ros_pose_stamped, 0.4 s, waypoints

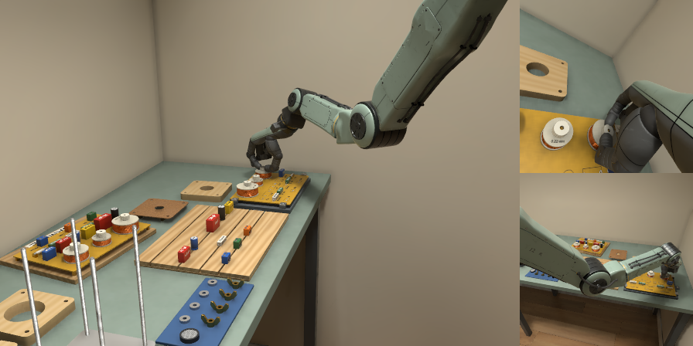R 655 -442 41, 6 -2 -100, 93 -36 7, 5, tips 21 39 128, 25 72 130, 8 54 76, -14 51 68. Camera 57 906 503, 39 -87 -30, -91 -41 -1
pose: {position: {x: 0.6548, y: -0.4418, z: 0.0408}, orientation: {x: 0.825, y: 0.564, z: 0.019, w: 0.027}}
gripper: {position: 0.0048}
thumb: {thumb_x: 0.0214, thumb_y: 0.0389, thumb_z: 0.1277}
index: {index_x: 0.0249, index_y: 0.0718, index_z: 0.1304}
middle: {middle_x: 0.0081, middle_y: 0.0539, middle_z: 0.0761}
ring: {ring_x: -0.0136, ring_y: 0.0514, ring_z: 0.0677}

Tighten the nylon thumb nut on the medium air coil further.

pose: {position: {x: 0.6528, y: -0.4427, z: 0.0406}, orientation: {x: 0.899, y: 0.436, z: 0.014, w: 0.027}}
gripper: {position: 0.0000}
thumb: {thumb_x: 0.0254, thumb_y: 0.0633, thumb_z: 0.1146}
index: {index_x: 0.0290, index_y: 0.0478, index_z: 0.1150}
middle: {middle_x: 0.0081, middle_y: 0.0538, middle_z: 0.0764}
ring: {ring_x: -0.0136, ring_y: 0.0509, ring_z: 0.0679}
